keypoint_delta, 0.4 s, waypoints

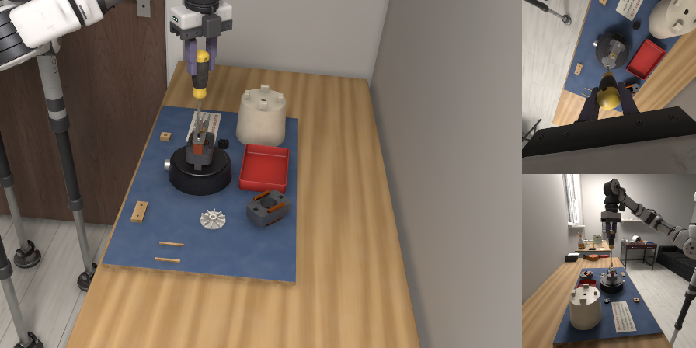R -80 509 991, 0 100 0, 80 0 60, 32. Base. Camera 827, 5 61 79, 100 -8 0

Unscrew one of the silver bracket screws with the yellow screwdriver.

R498502501543500512459500489 B500500500
